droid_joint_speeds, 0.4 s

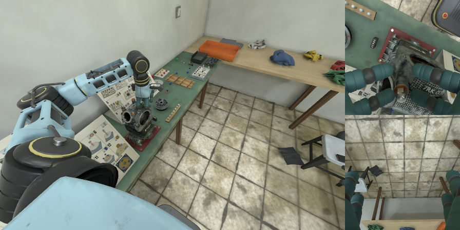R joints -13 91 31 128 90 -88 -51, 419 -340 1137, 34 0 -94, 0 100 0, 112, tips 19 -66 131, 19 66 131, -19 66 131, -19 -66 131. L joints 44 73 -39 106 80 -99 52, 438 383 1021, 0 0 -100, -90 -43 0, 19, tips 19 18 109, 19 -18 109, -19 -17 109, -19 17 109. Torso joints 768. Base. Head 31 49. Camera 120 41 1465, 56 34 -75, 52 -85 0

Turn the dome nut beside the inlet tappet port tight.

[0.00, 0.00, 0.00, 0.00, 0.00, 0.00, 0.00, 0.00, 0.000, 0.000, 0.000, 0.000, 0.000, 0.000, 0.000, 0.000, 0.000, 0.000, 0.000, 0.000, 0.02, -0.04, 0.02, -0.11, -0.01, -0.01, 1.22, 0.84, 0.000, 0.000, 0.000, 0.000, 0.000, 0.000, 0.000, 0.000, 0.000, 0.000, 0.000, 0.000, 0.000, 0.000, 0.000, 0.000, 0.00, 0.00]
